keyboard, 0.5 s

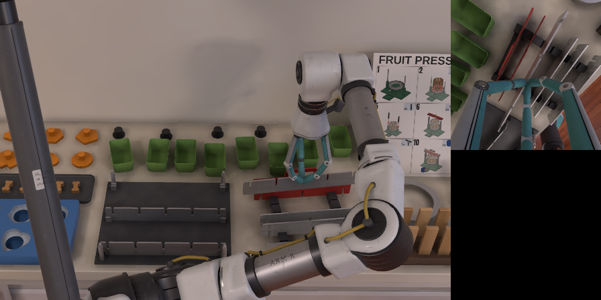R 201 1040 1070, 1 100 1, 11 1 -99, 0, tips 0 -5 198, 4 4 199, -3 4 199. Base. Camera 1980, 2 67 74, 100 -3 0

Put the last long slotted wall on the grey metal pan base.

> a109 r9 w16 e2 z38
